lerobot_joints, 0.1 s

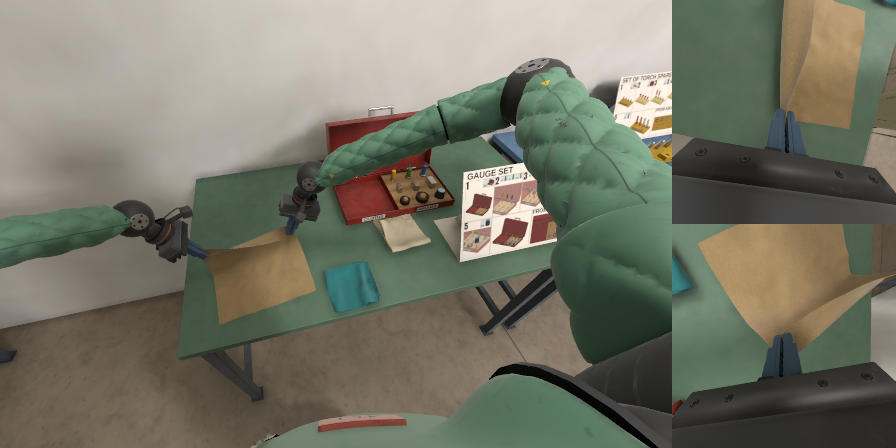R joints 89 33 -120 103 -84 39 67, 716 -17 119, -3 41 -91, 8 91 41, 2. L joints 83 57 -113 108 96 -42 -43, 692 243 117, 3 -45 -89, -100 -7 0, 2. Torso joints 888. Base. Head -14 49. Camera 143 -17 794, 63 -16 -76, -25 -97 0
{"right_j1.pos": 89.3, "right_j2.pos": 32.5, "right_j3.pos": -119.7, "right_j4.pos": 102.6, "right_j5.pos": -84.2, "right_j6.pos": 38.7, "right_j7.pos": 67.1, "right_grip.pos": 2, "left_j1.pos": 82.9, "left_j2.pos": 57.3, "left_j3.pos": -112.6, "left_j4.pos": 108.3, "left_j5.pos": 95.7, "left_j6.pos": -42.5, "left_j7.pos": -43.1, "left_grip.pos": 2, "t1.pos": 888.2, "forward.pos": 0.0, "left.pos": 0.0, "turn_left.pos": 0.0, "pan.pos": -14.3, "tilt.pos": 48.6}

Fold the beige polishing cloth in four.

{"right_j1.pos": 90.7, "right_j2.pos": 32.4, "right_j3.pos": -121.2, "right_j4.pos": 104.6, "right_j5.pos": -85.4, "right_j6.pos": 39.2, "right_j7.pos": 61.7, "right_grip.pos": 0, "left_j1.pos": 83.6, "left_j2.pos": 58.3, "left_j3.pos": -113.9, "left_j4.pos": 111.2, "left_j5.pos": 92.5, "left_j6.pos": -41.7, "left_j7.pos": -38.8, "left_grip.pos": 1, "t1.pos": 889.8, "forward.pos": 0.0, "left.pos": 0.1, "turn_left.pos": 0.0, "pan.pos": -14.3, "tilt.pos": 48.6}
